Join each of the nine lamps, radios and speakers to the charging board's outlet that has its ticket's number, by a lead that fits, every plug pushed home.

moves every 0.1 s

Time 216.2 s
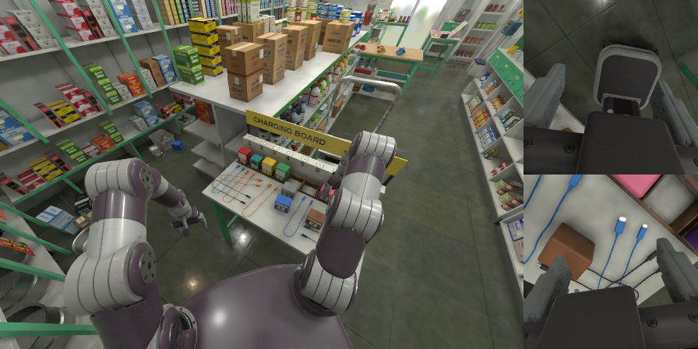C548 R589676375500600500596500528094e567570331 L425686333500600500596500529094e432566303

R499499499 L499499499
B501502497
B504507489
R499498499 L499500499 B509514478
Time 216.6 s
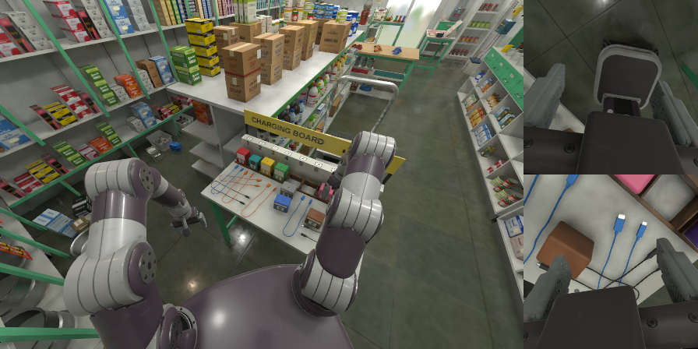C548 R589676375500600500596500528094e566570331 L424686334500600499596500529094e431566303

B513521467
B518528456
B522534447
B525539439
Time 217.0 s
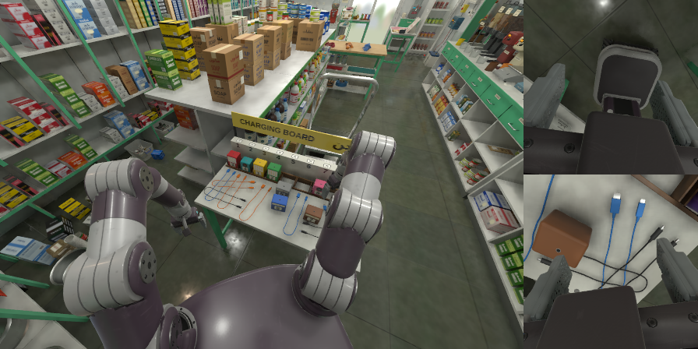C548 R588676375500600500596500528094e566570331 L424686334500600499596500529094e431567304

B528542432
B531545427
B533548423
B533549422
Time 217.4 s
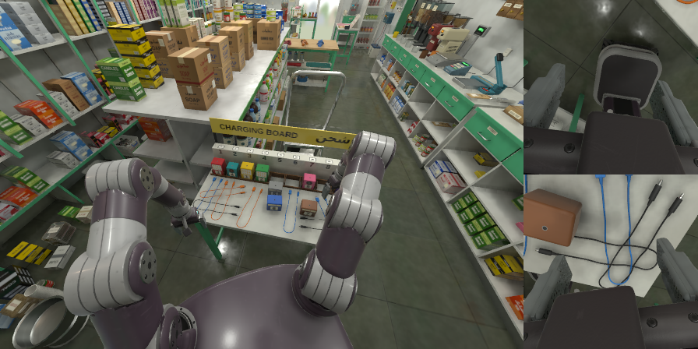C548 R589676375500600500596500528094e567570333 L424686334500600499596500529094e433566301

B533549420
B533548421
B532546425
B529544430
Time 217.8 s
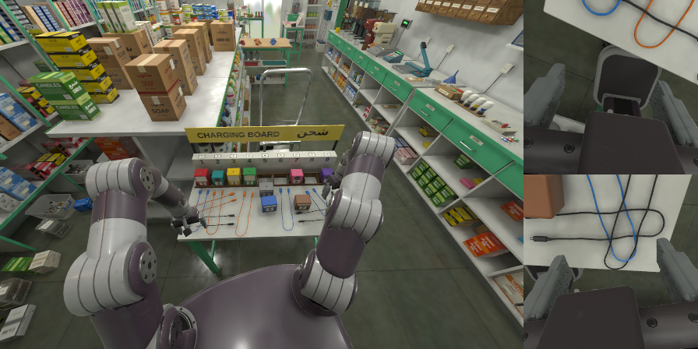C548 R589676375500600500596500528094e568570332 L425686334500600499596500529094e434566301

B526540436
B523536443
B520530453
B516524461
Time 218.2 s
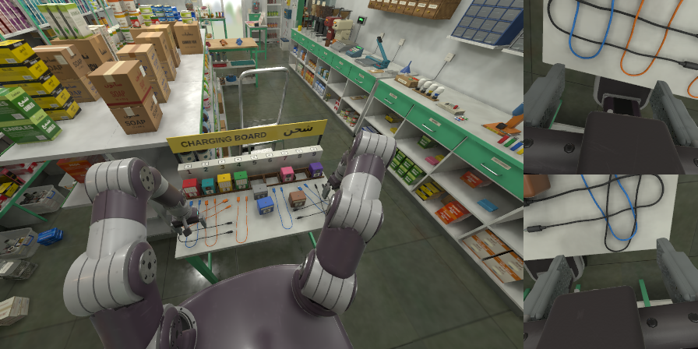C548 R589676375500600500596500528094e567570331 L425686333500600499596500529094e433566303

B511517472
B506511484
hold
hold
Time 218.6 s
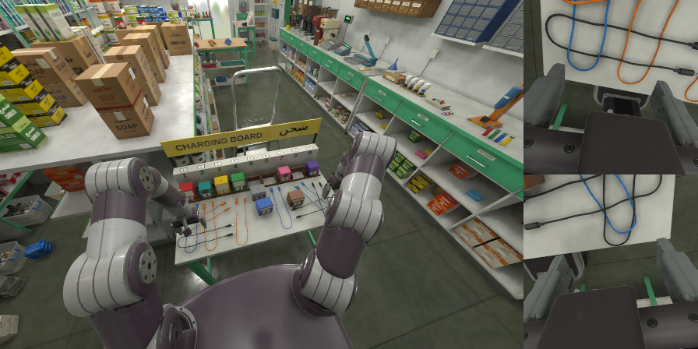C548 R590676375500600500596500528094e567570330 L425686333500600499596500529094e433566303

hold
hold
hold
hold
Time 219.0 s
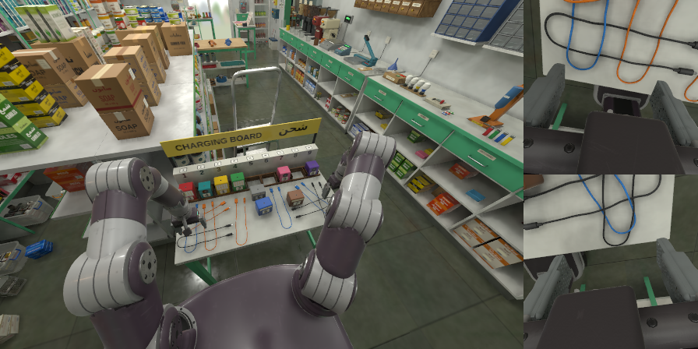C548 R589676375500600500596500528094e567570331 L425686333500600499596500529094e432566303

hold
hold
hold
hold
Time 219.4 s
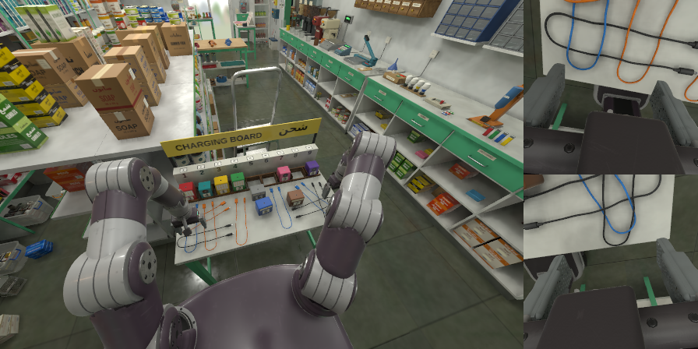C548 R589676375500600500596500528094e567570331 L425686333500600499596500529094e432566303

R499498499e499502499 L499499499e500501498
Re498503498 Le501502496
Re498505496 Le502503494
Re497506496 Le502504493
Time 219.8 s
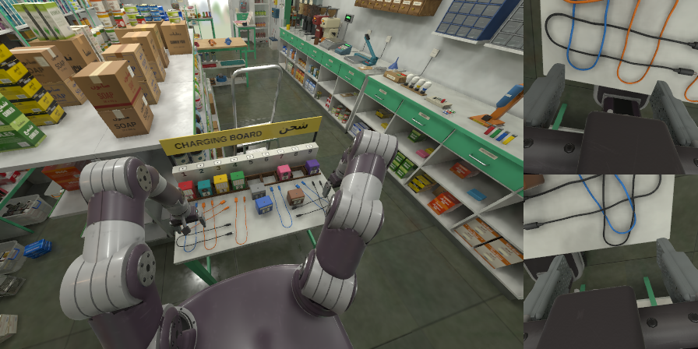C548 R589672375500600500596500528094e566567330 L425682333500600500596500529094e432563302

Re497508495 Le502505492
Re497508494 L499498499e502506491
Re497509494 Le502506490
Re497509495 Le502507491
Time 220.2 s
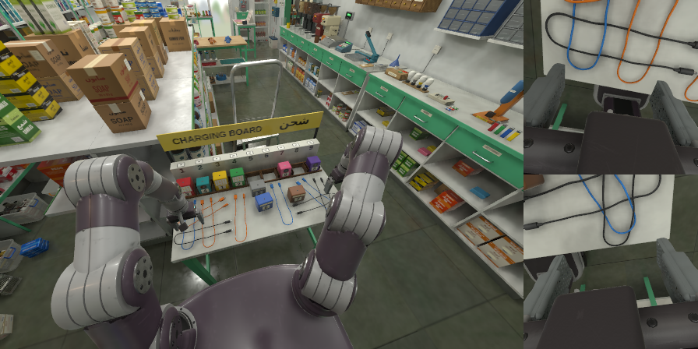C548 R589665375500600500596500528094e565563327 L424675333500600500596500529094e433558297

Re497509495 Le502507492
Re497510495 Le502508492
Re497510495 Le502508492
Re497510496 Le502508492
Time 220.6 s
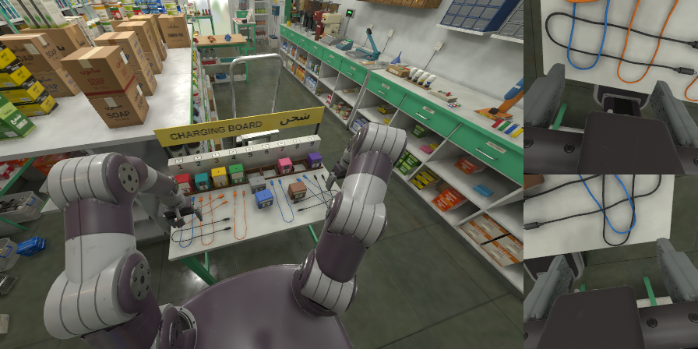C548 R589657375500600500596500528094e563559325 L424667334500600500596500529094e434554294

Re498510496 L500500499e502509492
R500500499e498510496 Le502509493
Re499507498 L499500499e501506496
R499499499
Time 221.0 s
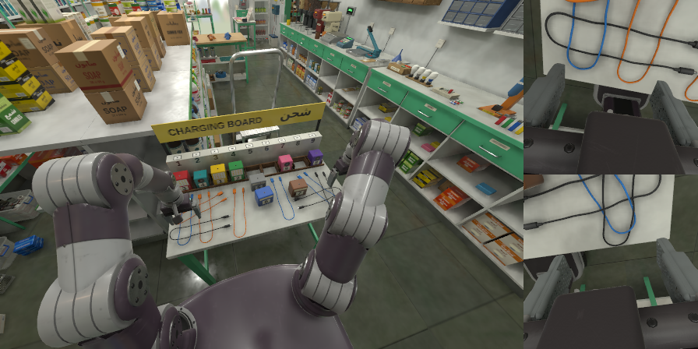C548 R589652375500600500596500528094e563558323 L425662333500600500596500529094e435551290

hold
hold
hold
hold
B502503500
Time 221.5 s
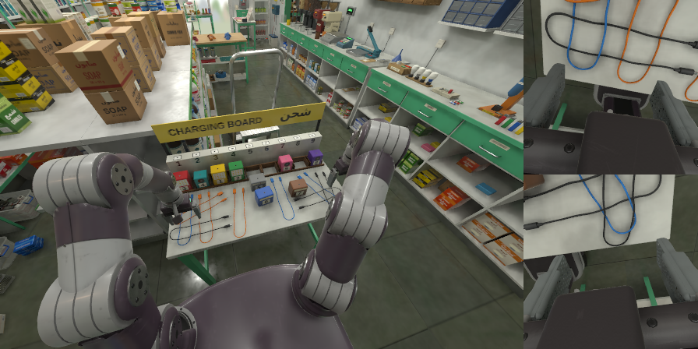C548 R589652375500600500596500528094e563558323 L424663334500600499596500529094e435552290

B509512500
B518525500
B525536500
B529540500
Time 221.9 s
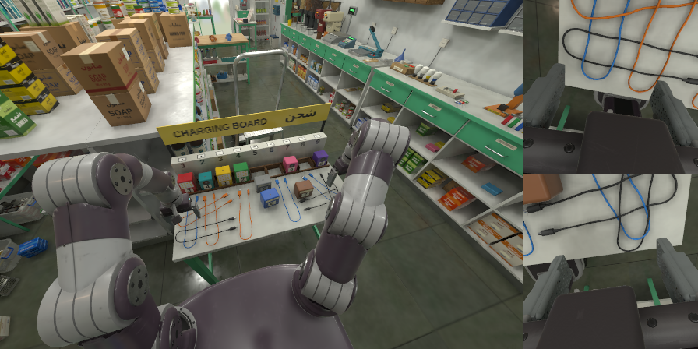C548 R588652375500600500596500528094e560557323 L423662334500600500596500529094e433552291

B528539501
B522531501
L505497498 B513519500
hold
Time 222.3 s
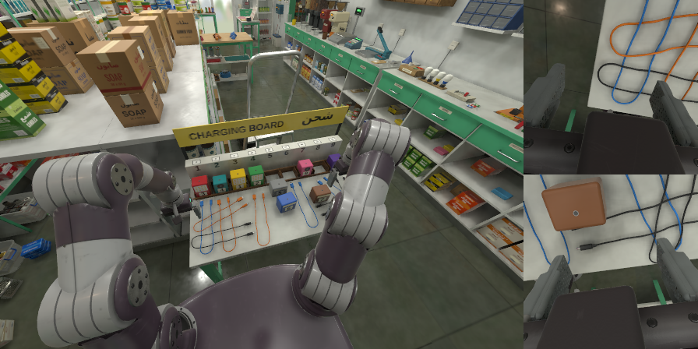C548 R590652375501600500596499528094e565558322 L426663333501600499596499529094e438551289

hold
hold
hold
hold
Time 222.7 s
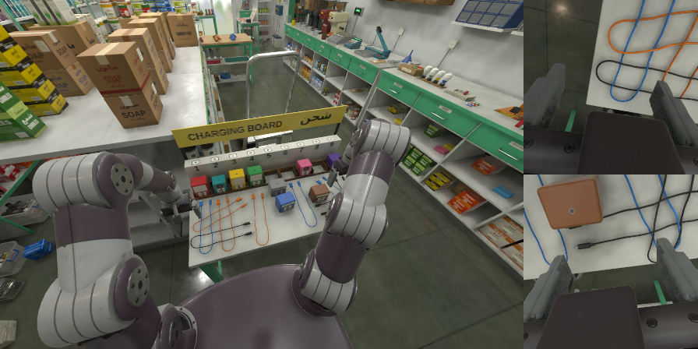C548 R589653375500600500596500528094e562558323 L424662334500600499596500529094e434552291

hold
hold
hold
hold
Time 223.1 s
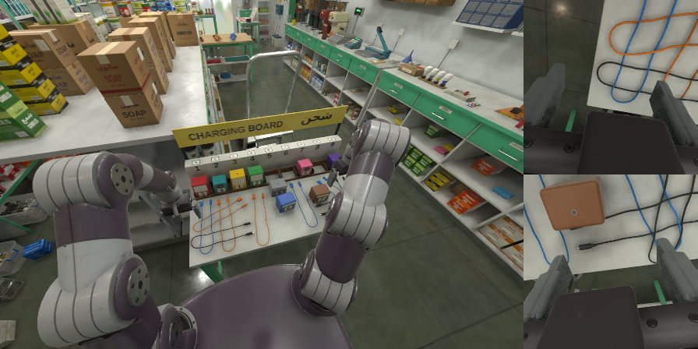C548 R589652375500600500596500528094e563558323 L425663334500600499596500529094e435552290

hold
R486496500501501499500 L496501501499505502460
R469493501503502497500 L492502502497512506460
R446488501505503496500 L485504505494523511470
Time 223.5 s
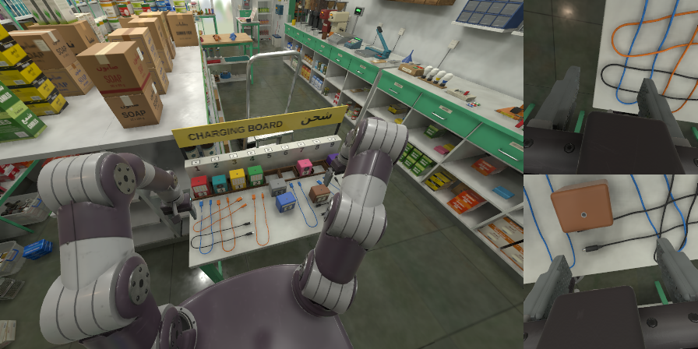C548 R583651376502600502596497527094e558555322 L423663334496600497598504521054e435553292

R427485500507504496500 L480506508491533515500
R415483500510504497500 L477507511489542519500
R409483499511504499500 L477508513489548521500
R406484498511503502500 L481509515488551522500
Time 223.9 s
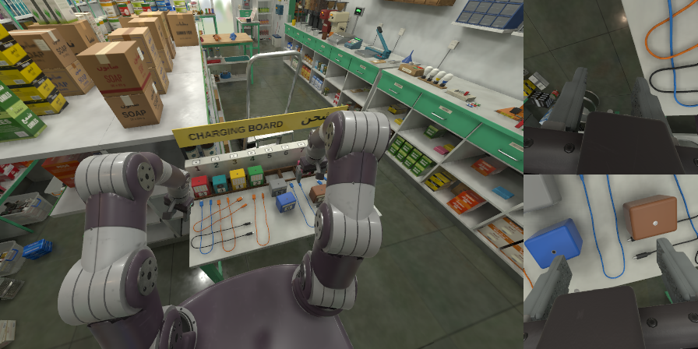C548 R554646377508599513597489521094e540546313 L415666338473596492592524470049e439558299

R404484497511503504500 L487509516488551522500
R402484497511502507500 L493509517489550522500
R406485497510501510500 L500509518490549521500
R423488497507501510500 L508509519491548521500
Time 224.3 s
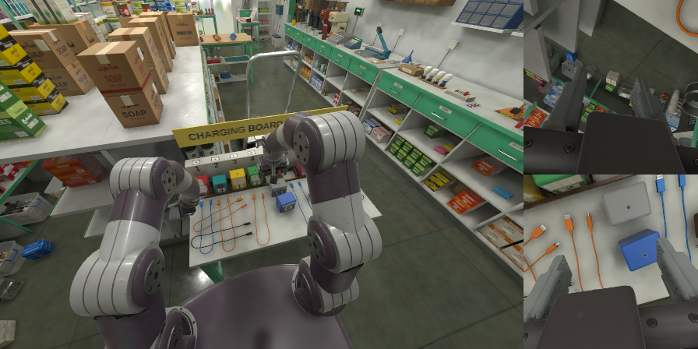C548 R508639376502595531599493515094e526543305 L410671346442580512528533410049e446565303

R444491498504501508500 L516508520493547521500
R470495499502500505500 L526508523494548522500
R490497499 L535509526496549522500
R499499499 L546510529498550521500
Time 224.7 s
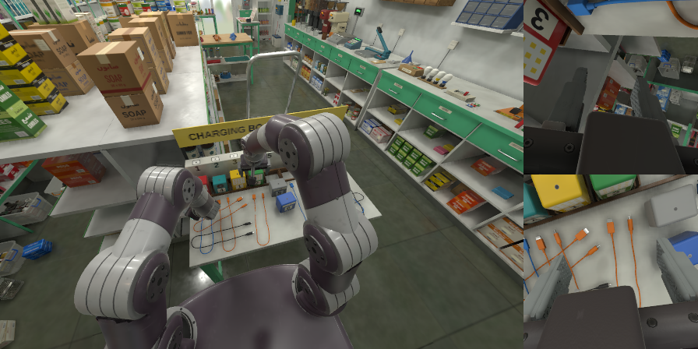C548 R493636376496594535599499514094e521543304 L420675356440564548453520414049e453573304

L555510530500551520500
Re500499501 L555508528502546516500e508523497
Re500498501 L549506524502538511500e502520492
Re499499501 L534504516502526507500e499514493
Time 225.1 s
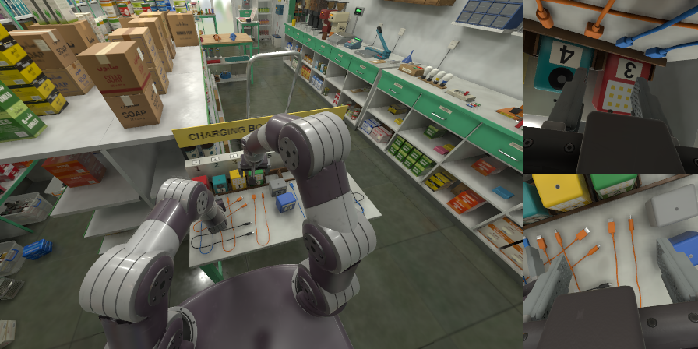C548 R493636376495594535599500514094e521543304 L441679369468552579408502461049e457583303

L519501507502514503500e498507497
L509500503501507501500e498502499
Le498500499
hold
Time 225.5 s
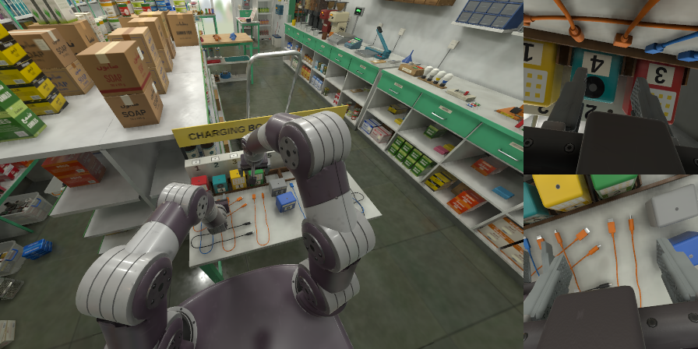C548 R493636376495594535599500514094e521543304 L446679371477550583403500474049e457584302

hold
hold
L500499499
R500499498
L500498498
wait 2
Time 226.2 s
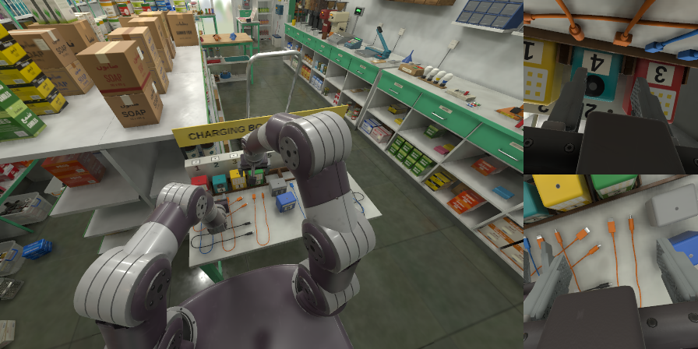C548 R493636375495594535599500514094e521543304 L446679371478550584403500474049e456584302

hold
L499502500500500500479
Re500499501 L498505500e498507499
Re499498501 L497508500500499500500e498511498
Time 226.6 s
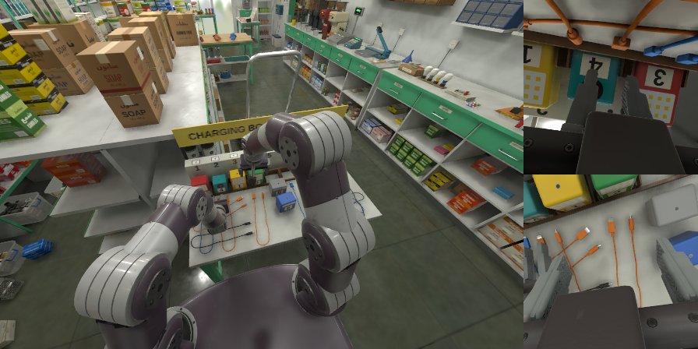C548 R493636375495594535599500514094e521543304 L446681371477550584403500474028e456585302

L496509499e499510500
Re500500501 L497507499e499509499
L499503499e499504498
L500500499e500501499
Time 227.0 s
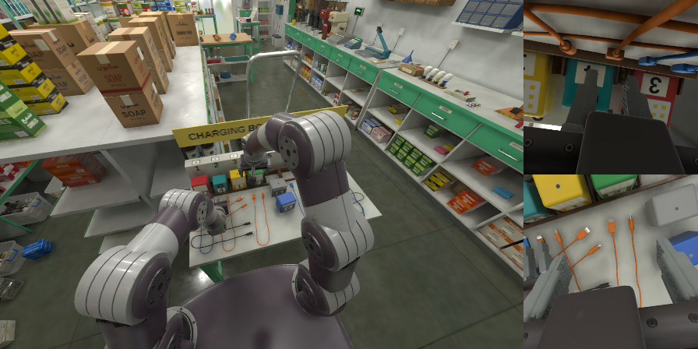C548 R493636375495594535599500514094e521543304 L445684371477550583404500473028e456589302

Le500500500
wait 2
L500500499
L500502499
Re500499501 L500503499e500506497
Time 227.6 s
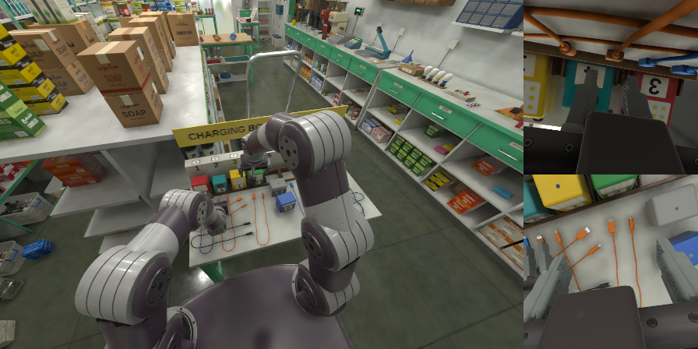C548 R493636375495594535599500514094e521543304 L445684371477550583404500473028e455589302

L500504499e500506496
Re500500500 L500503499e500507496
L500504499e500507497
Re500501500 L500503499e500506498
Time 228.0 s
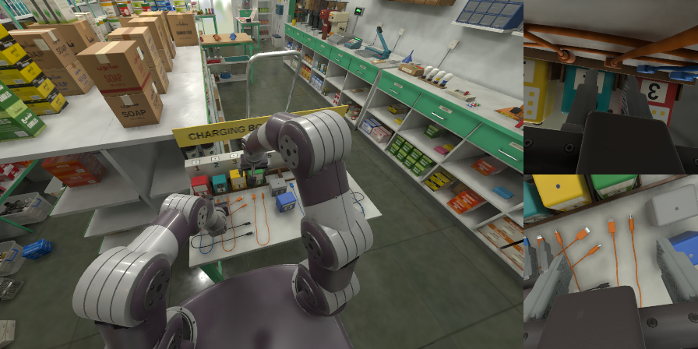C548 R493636375495594535599500514094e521542304 L445686372477550583404500473028e455592300

Re500500500 L500504498e500506498
Re500498501 L500503500e500506498
Re499498501 L500504499e500507497
L500504499e500505498
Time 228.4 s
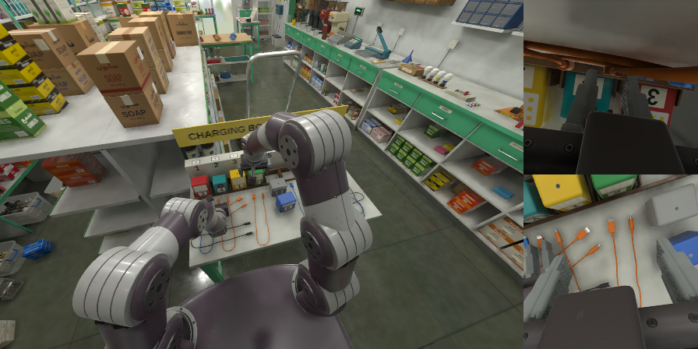C548 R493636375495594535599500514094e521542304 L445688372477550583404500473028e455594299

Re500500500 L500504498e500506498
Re500499501 L500503499e500506497
L500503499e500505498
R500499499e500500501 L500505499e500507498
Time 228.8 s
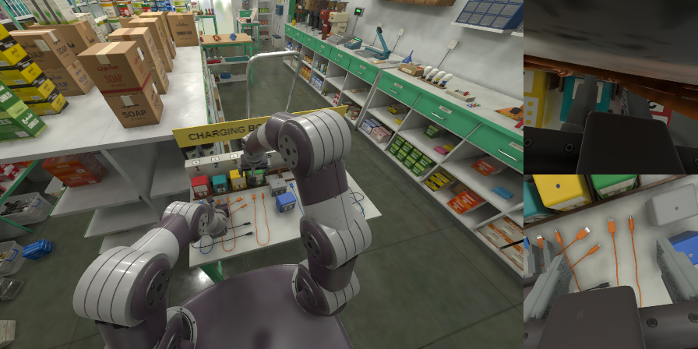C548 R493636376495594535599500514094e521542305 L445690372477550584404500473029e455597298

Re500500501 L500499500e500499500
hold
hold
L500499498
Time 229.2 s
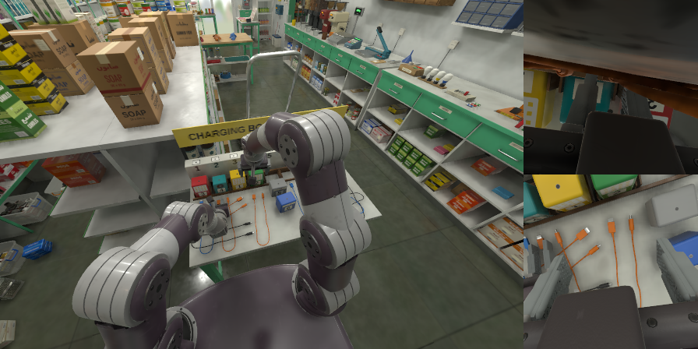C548 R493636375495594535599500514094e521542304 L445690372477550583404500473028e455596298

hold
hold
L500500499
L500500499500499500471
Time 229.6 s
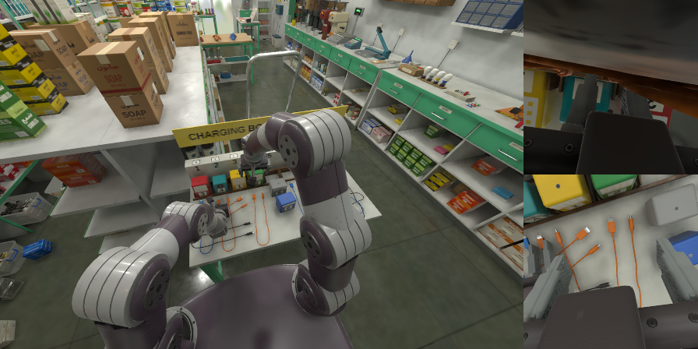C548 R493636375495594535599500514094e521542304 L445690371477550583404500473028e455596298

hold
hold
hold
hold
